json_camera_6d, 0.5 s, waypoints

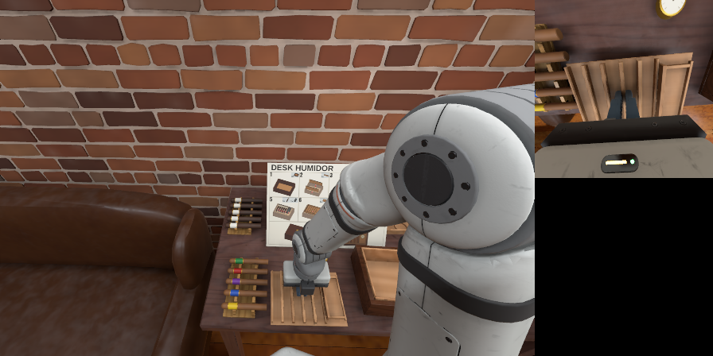R 97 316 630, 0 77 64, 100 1 -2, 6. Base. Camera 707, 0 -77 -64
{"arm": {"position": [0.097, 0.316, 0.630], "rotation": [0.019, -0.635, 0.772, 1.000, 0.010, -0.016], "gripper": 0.006}, "base": [0.000, 0.000, 0.000]}

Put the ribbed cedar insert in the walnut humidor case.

{"arm": {"position": [0.148, 0.264, 0.602], "rotation": [0.027, -0.636, 0.772, 1.000, 0.017, -0.021], "gripper": 0.000}, "base": [0.000, 0.000, 0.000]}
